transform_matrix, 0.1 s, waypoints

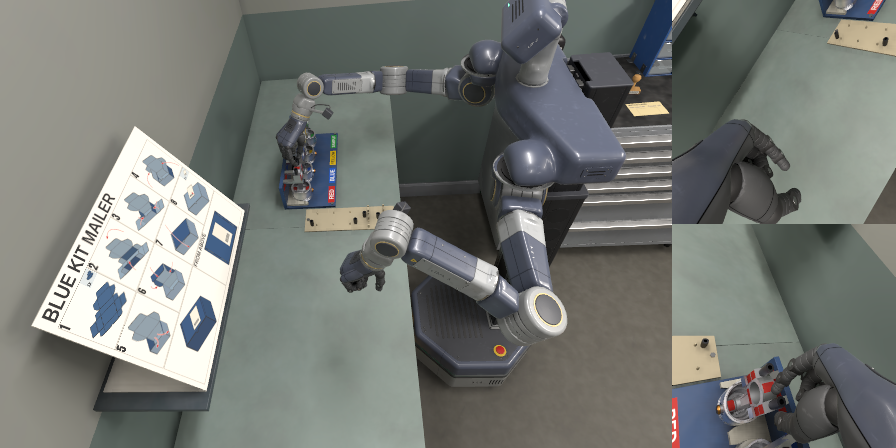R 646 -159 158, 0 0 -100, 69 72 0, 5, tips 7 33 124, 24 61 126, 7 45 72, -9 41 65, -21 40 57. L 419 372 241, -24 11 -96, -88 40 26, 12, tips 15 -27 124, 15 -65 125, 7 -43 74, -10 -40 66, -22 -39 60. Base. Camera 410 880 1074, 8 -64 -77, -100 -2 -9
right matrix: -0.719 0.695 -0.002 0.646 0.695 0.719 -0.005 -0.159 -0.002 -0.005 -1.000 0.158; gripper: 0.005; thumb: 0.007 0.033 0.124; index: 0.024 0.061 0.126; middle: 0.007 0.045 0.072; ring: -0.009 0.041 0.065; little: -0.021 0.040 0.057
left matrix: -0.416 -0.877 -0.240 0.419 -0.909 0.402 0.107 0.372 0.003 0.263 -0.965 0.241; gripper: 0.012; thumb: 0.015 -0.027 0.124; index: 0.015 -0.065 0.125; middle: 0.007 -0.043 0.074; ring: -0.010 -0.040 0.066; little: -0.022 -0.039 0.060
base: 0.000 0.000 0.000

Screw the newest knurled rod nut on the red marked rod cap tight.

right matrix: -0.719 0.695 0.005 0.645 0.695 0.719 0.003 -0.159 -0.002 0.005 -1.000 0.159; gripper: 0.000; thumb: 0.011 0.044 0.123; index: 0.022 0.048 0.124; middle: 0.007 0.045 0.071; ring: -0.009 0.041 0.064; little: -0.022 0.040 0.056
left matrix: -0.423 -0.874 -0.238 0.419 -0.906 0.408 0.113 0.373 -0.001 0.263 -0.965 0.241; gripper: 0.013; index: 0.015 -0.066 0.125; middle: 0.006 -0.043 0.074; little: -0.021 -0.039 0.060
